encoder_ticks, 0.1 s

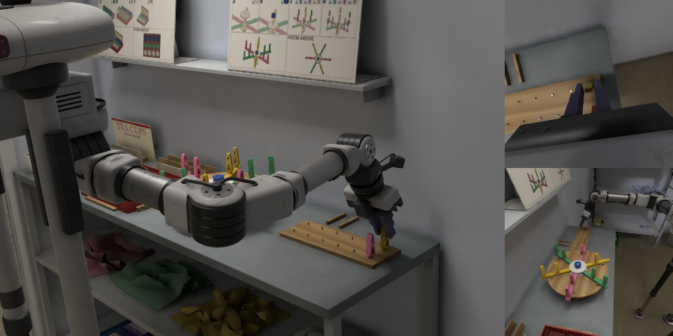R joints 89 83 -87 95 -100 69 7, 734 -362 57, 41 -1 -91, -3 -100 0, 20. Torso joints 609. Base. Camera -351 -1126 642, 65 70 -31, 71 -70 -7
3060,2988,1054,3124,908,2835,2132,20,609,0,0,2048

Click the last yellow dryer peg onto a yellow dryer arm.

3060,2989,1055,3124,908,2836,2132,0,609,0,0,2048
